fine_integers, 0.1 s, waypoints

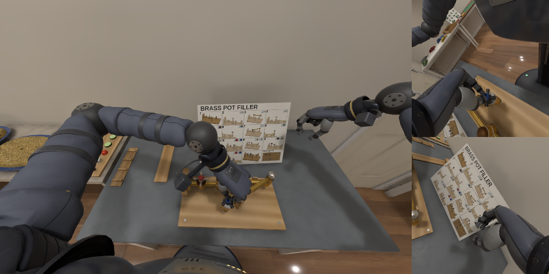R 539 -300 244, 0 0 -100, 70 71 0, 22, tips 15 29 124, 23 66 126, 7 65 125, -10 40 66, -22 39 60. L 281 -36 188, 0 -1 -100, 38 93 -1, 0, tips 15 -37 124, 17 -52 125, 6 -43 71, -10 -40 63, -21 -40 57. Base. Camera 127 13 611, 67 11 -73, 16 -99 0
53890,-30017,24354,11956,29038,1,2187,1497,2851,12424,2336,6551,12560,657,6527,12519,-967,3997,6582,-2166,3908,5960,28069,-3602,18774,6038,30811,-91,0,1489,-3721,12425,1655,-5221,12511,618,-4335,7092,-1005,-4025,6313,-2146,-3965,5694,0,0,0

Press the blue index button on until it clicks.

54021,-30046,24275,12074,29003,-11,2191,1493,2807,12418,2338,6581,12562,681,6574,12547,-970,3990,6581,-2153,3916,5959,28133,-3419,16902,6068,30869,35,0,1604,-4468,12210,1772,-4539,12268,616,-4336,7006,-1006,-4126,6236,-2120,-3959,5689,6,0,2
